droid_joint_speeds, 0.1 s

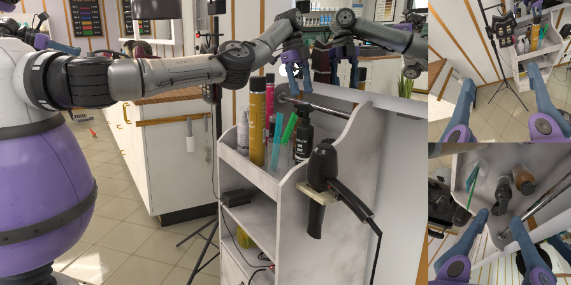R joints 91 50 -57 38 -135 114 -77, 523 -661 1068, -16 -24 -96, 80 -59 1, 44. L joints 56 33 -22 133 -112 79 20, 436 84 1197, 55 -76 -35, -81 -59 1, 100. Torso joints 217. Camera -551 -704 1246, 91 28 -31, 29 -96 -3

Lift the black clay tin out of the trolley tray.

[0.20, -0.07, -0.80, -0.11, 0.23, -0.09, 0.09, 0.56, 0.02, 0.00, 0.00, 0.00, 0.00, 0.01, 0.01, 0.00, -0.004]
